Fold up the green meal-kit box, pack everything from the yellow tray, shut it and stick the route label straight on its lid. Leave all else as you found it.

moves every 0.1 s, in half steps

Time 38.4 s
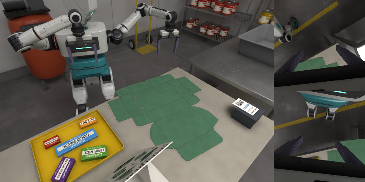C541 R421629467500600500597500525128e354586443 L558648538500600500597500525128e510586596

hold
R500494500 L500496500
R500482500e500482500 L500482500e500482500
R500466500e500466500 L500466500e500464500
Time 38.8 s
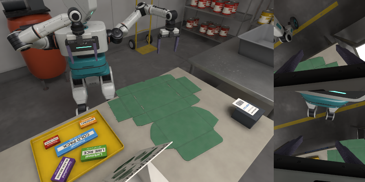C541 R421626467500600500597500525128e354585443 L558645538500600500597500525128e510584596

R500454500e500456500 L500454500e500458500
R500452500e500456502 L500450500e500458500
R500456500e500458502 L500456500e500458500
R500460500e500460500 L500460500e500460500
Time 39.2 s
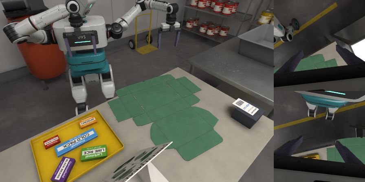C541 R421615467500600500597500525128e354575444 L558635538500600500597500525128e510575596

R500460500e500460500 L500460500e500460500
R500466500e500464498 L500466500e500462500
R500482500e498474496 L500482500e500470502
hold
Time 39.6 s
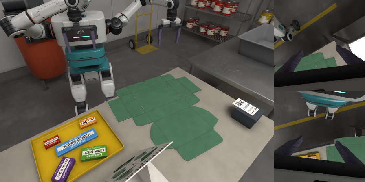C541 R421610467500600500597500525128e354567443 L558629538500600500597500525128e510566596

hold
hold
hold
R494500494
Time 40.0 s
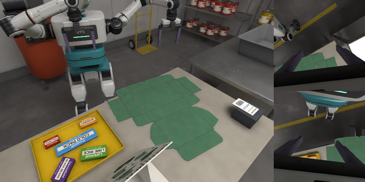C541 R421610467500600500597500525128e354567443 L558629538500600500597500525128e510566596

R471504463494500498500e450484505
R443510431486500496500e406468514
R430510417484500496500e394472520
R428510415484500496500e404496516
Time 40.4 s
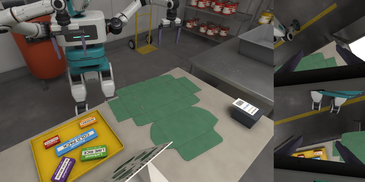C541 R408612452503600490597500525128e337563446 L558629538500600500597500525128e510566596

R430510415484500498500e414518508
R432510415484500498500e422528509
R432510415484500498500e426532511
R430510417484500496500e428536515
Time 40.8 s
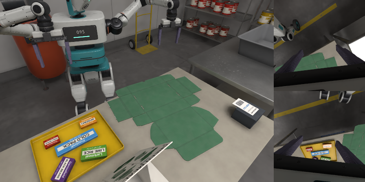C541 R393614433506598479597500526128e318568448 L558629538500600500597500525128e510567596

R430510415484500496500e430534521
R435510421484500498500
R461504453490502500500
R488500486
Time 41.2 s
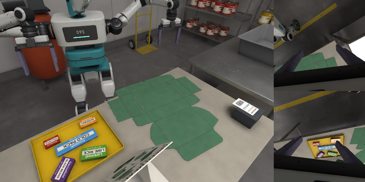C541 R381616419508595471597500526128e306575452 L558629538500600500597500525128e510567596

hold
hold
hold
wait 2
L502502496498502500500
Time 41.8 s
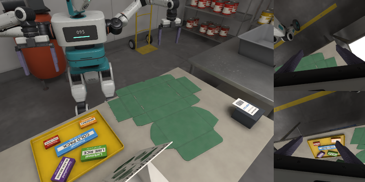C541 R381616420507595470597500525128e306575452 L558629538500600500597500525128e510567596

L502504488496504498500
L504508478492506498500
L507510468490508498500e506504498
L509512460488510496500e508506498
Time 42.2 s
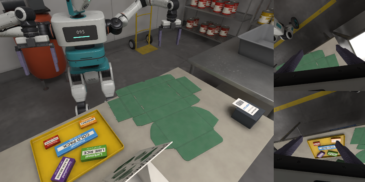C541 R382616420508595470597500525128e306575452 L559631533501600495598500521128e512568596

L507514452484514494500e508512500
L507514442480516494500e510518500
L507514432476518494500e514520496
L507512422474520492500e514520496
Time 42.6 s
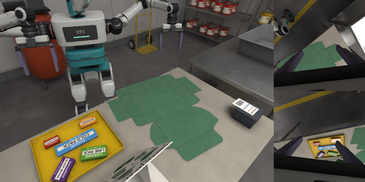C541 R381616420507595470597500525128e306575452 L560633522504598482599498511128e514571595

L506508414472520489500e516522496
L502504406468522487500e516524494
L498498398466524487500e518526492
L492490390462524485500e520528490
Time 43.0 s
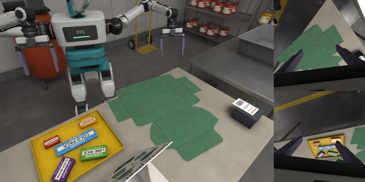C541 R381616420507595470597500525128e306575452 L561635499507590457599489493128e518577593

L488480386458524483500e518528490
L482470384456526481500e520530486
L476460382456526481500e522532484
L470446379452524479500e522530482
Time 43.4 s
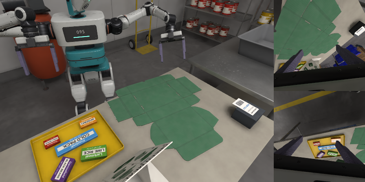C541 R381616420508595470597500525128e306575452 L557628473506571430594471480128e523583590

L462434383448522477500
L456422389448522475500
L452414393447524467500
L446414397447526445500
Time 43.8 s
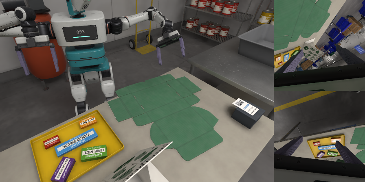C541 R382616420508595470597500525128e306575452 L548612448503537407581445480128e529590584

L446434413457528421500
L451468435474528409500e525526456
L461492449484522406500e523522458
R500500500 L463500455488520406500e519514460
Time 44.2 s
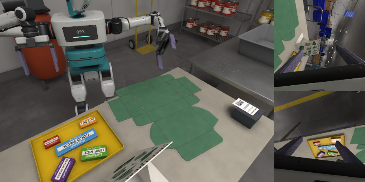C541 R382616420507595470597500525128e306575452 L537603432498514401525404486128e534595574

L457502459490520408500e517512462
L453500461486520408500e515512462
L445498461484522406500e513510460
L439498463482522404500e511510458
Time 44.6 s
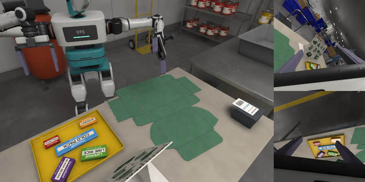C541 R381616420507595470597500525128e306575452 L526603423490507401452412498128e538598565

L431500467480522404500
L425500471476524406500
L416500474474526407500
L404494480470528409500
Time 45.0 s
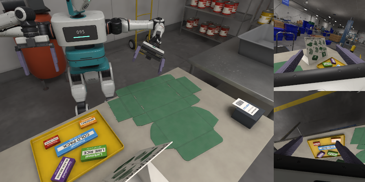C541 R381616420507595470597500525128e306575452 L512603417477502403410461520128e540600555

L386478490464534415500
L366462504457544425500
L348452523455554433500
L337456549455560439500
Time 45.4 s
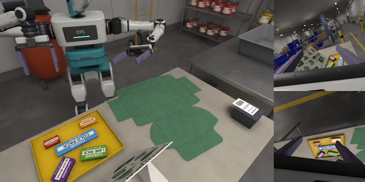C541 R381616419507595470597500525128e306575452 L480595417444495417422537551128e541599544

L339470571459564441500
L354494585465564441500
L380522590471562439500
L410544586475558436500
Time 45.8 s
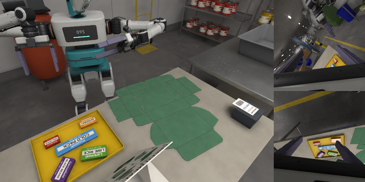C541 R381616420507595470597500525128e306575452 L450593432415507448470574560128e540594534

L441560577479552434500
L471572563483544434500
L499574548485538434500e487470462
L523568532485532434500e487472466
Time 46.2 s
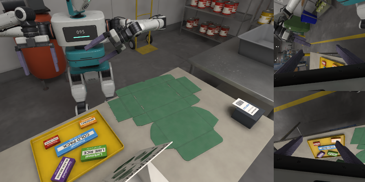C541 R381616420507595470597500525128e306575452 L440609449417552480539580544128e537587525

L542560519487524434500
L552550509489518436500
L562538499489512440500
L568524491489508446500
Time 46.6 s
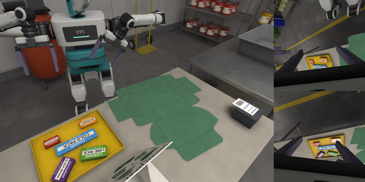C541 R381616420507595470597500525128e306575452 L449620452444581484576558530128e534579519

L568512487489506450500
L564502485491502452500e484474482
L560494485491500456500e484478482
L556488485491498462500
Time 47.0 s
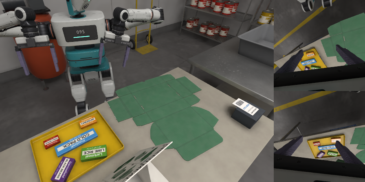C541 R381616419507595470597500525128e306575452 L466621448481596477594524523128e530573516

L548484487493498468500
L540482487492498474500
L534484489494498478500
L526488492496496484500
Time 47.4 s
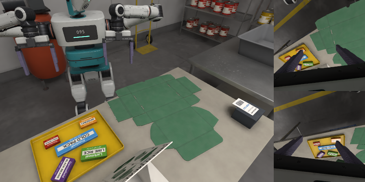C541 R381616420507595470597500525128e306575452 L476617445502596472597505524128e528569515

L518492496496498490500
L510494498498500494500
hold
hold
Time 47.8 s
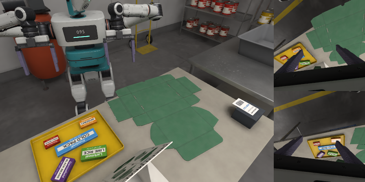C541 R381616420507595470597500525128e306575452 L478616445508595470597500525128e527568515

hold
B499500502
B497500510
B494500520
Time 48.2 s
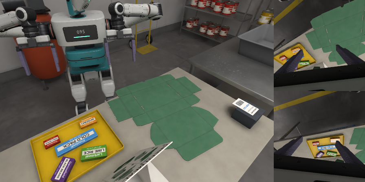C541 R383616420508595471596500526128e307575451 L479616446508595471596500526128e527568517

B491500530
L502500502 B488500540
R502500500 B485499549
B483499557
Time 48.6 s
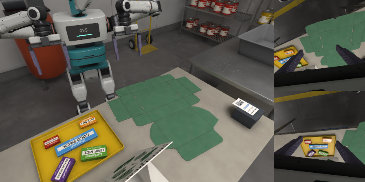C541 R396616423511595472593500538128e317575445 L489616461511595472593500538128e528568537

L500498502 B481499563
L500500502500498500500 B479499568
R502498502 L500500502 B478498573
B477498576
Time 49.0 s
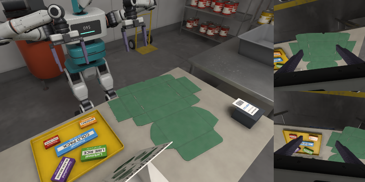C541 R421616435518595475581500559128e336575438 L501616495518595475580500560128e523568573

R500500500 B477498577
B477498576
B478499575
R500500500500498498500 B479499572
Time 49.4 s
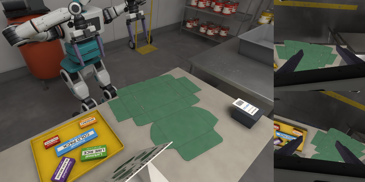C541 R442616453523595480564500576128e358575435 L506616529523595480564500577128e508568610

R500500500 B480499568
R498500498500500500500 B481499562
B483499555
B486499547
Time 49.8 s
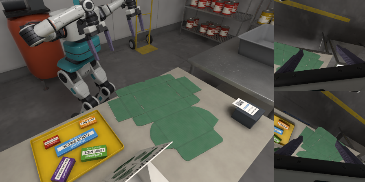C541 R454616469527595485549500587128e377575437 L503616556527595485549501587128e489568638

L500500498 B489499538
B492500529
R500500498 L500500498 B494500519
L502500498
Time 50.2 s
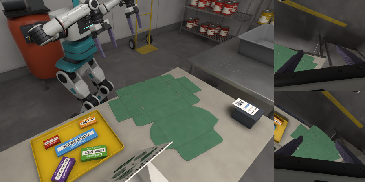C541 R459616477528595487542500591128e385575439 L501616567528595487542500591128e479568649

R498500498 L500500496 B504500497
B514500488
B526500480
L504502500500502500500 B537499471
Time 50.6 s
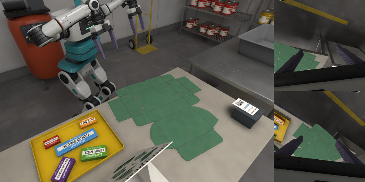C541 R461616469527595486546500589128e386575436 L508616558527595486546500589128e487568643

R502502496 L502502498 B546498463
R500502496 B553498457
R500502498500502500500 L500500496 B558498452
R500502500 B561497449
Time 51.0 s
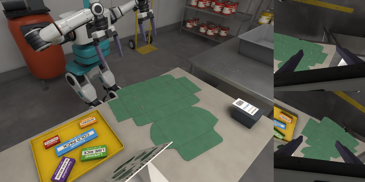C541 R468616447525595482559500581128e389575425 L526616528525595482558500581128e516568617

B563497448
B562497449
B559497452
B554497456
